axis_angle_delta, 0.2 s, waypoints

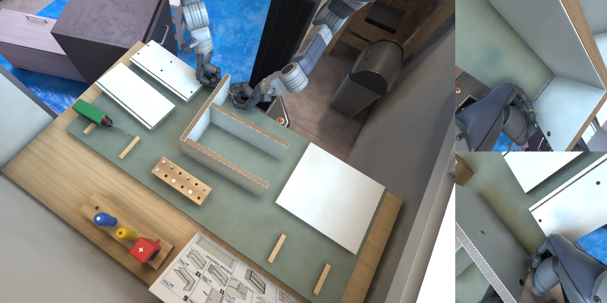R 328 -26 70, -4 86 -50, 36 -46 -82, 0, tips 21 44 80, 17 49 125, 6 43 75, -10 40 67, -23 39 59. L 320 8 61, 6 -97 -26, -32 -26 91, 0, tips 18 -36 105, 19 -55 108, 6 -45 63, -10 -43 57, -22 -42 51. Base. Camera 786 240 840, -33 -14 -93, -55 83 7

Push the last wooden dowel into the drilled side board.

right position: -0.1 0.2 0.0; rotation: 0.71 0.68 0.20 0.3; thumb: 0.0 0.0 0.0; index: 0.0 -0.1 0.0; middle: 0.0 0.0 0.0; ring: 0.0 0.0 0.0; little: 0.0 0.0 0.1
left position: -0.1 -0.1 0.0; rotation: 0.10 -0.09 -0.99 0.1; gripper: 0.0; thumb: 0.0 0.1 0.0; middle: 0.0 0.0 0.0; ring: 0.0 0.0 0.0; little: 0.0 0.0 0.0
base: 0.0 0.0 0.0
